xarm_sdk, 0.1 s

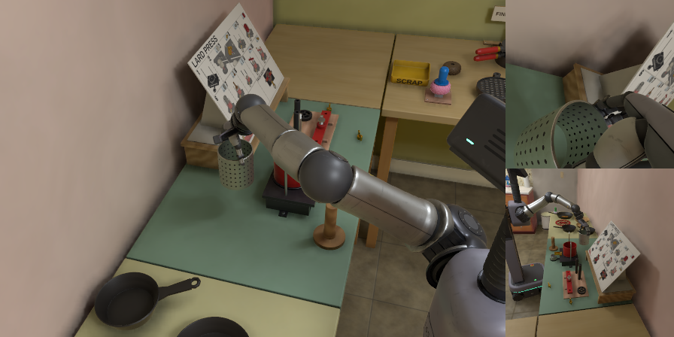R 507 -501 193, 0 0 -100, 46 -89 0, 81, tips 13 -11 103, 17 89 104, 3 89 105, -11 85 102. Base. Camera 381 452 943, 6 -76 -65, -100 -4 -5
arm.set_servo_cartesian([507.0, -500.7, 192.8, 179.9, 0.0, 27.4])
arm.set_gripper_position(850)
arm.move_thumb(13.0, -11.0, 102.8)
arm.move_index(17.3, 89.1, 103.6)
arm.move_middle(3.2, 88.9, 105.2)
arm.move_ring(-10.7, 85.2, 102.0)
base.move(0.0, 0.0, 0.0)

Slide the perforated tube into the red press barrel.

arm.set_servo_cartesian([476.4, -526.2, 237.5, 180.0, 0.0, 31.4])
arm.set_gripper_position(763)
arm.move_thumb(10.1, 13.2, 105.9)
arm.move_index(16.7, 75.3, 106.6)
arm.move_middle(3.2, 76.9, 106.1)
arm.move_ring(-10.4, 79.7, 102.7)
